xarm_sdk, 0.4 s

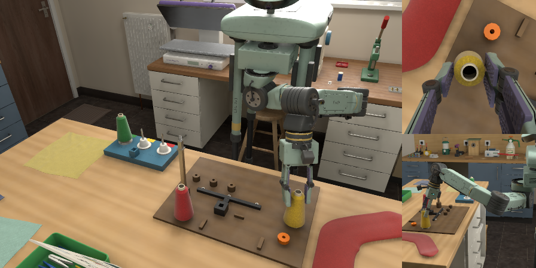R 740 244 997, 31 14 -94, 42 -91 0, 40. Base. Camera 1388 294 1576, -76 -37 -53, -42 91 -3
arm.set_servo_cartesian([739.9, 244.1, 997.0, 180.0, -20.0, 25.1])
arm.set_gripper_position(281)
base.move(0.0, 0.0, 0.0)

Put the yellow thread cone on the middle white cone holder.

arm.set_servo_cartesian([736.7, 233.4, 1020.0, 179.9, -20.0, 25.0])
arm.set_gripper_position(214)
base.move(0.1, -0.2, 0.0)
